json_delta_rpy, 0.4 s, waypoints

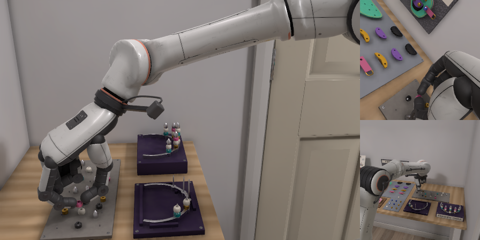R 699 -255 44, 1 -1 -100, 99 13 1, 0, tips 25 52 155, 26 80 156, 9 64 89, -15 60 80, -31 59 72. Base. Camera 737 351 440, -35 -87 -36, -93 37 1

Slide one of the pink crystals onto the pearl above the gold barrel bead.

{"arm": {"position": {"x": -92.3, "y": 17.8, "z": 20.3}, "rotation": {"roll": 0.2, "pitch": 0.4, "yaw": 0.0}, "thumb": {"thumb_x": 0.3, "thumb_y": 5.3, "thumb_z": -2.6}, "index": {"index_x": 0.7, "index_y": -4.1, "index_z": -2.3}, "middle": {"middle_x": 0.0, "middle_y": 0.0, "middle_z": -0.1}, "ring": {"ring_x": -0.3, "ring_y": -0.2, "ring_z": -0.3}, "little": {"little_x": 0.7, "little_y": 0.0, "little_z": -0.3}}, "base": {"forward": 0.2, "left": 0.0, "turn_left": 0.0}}
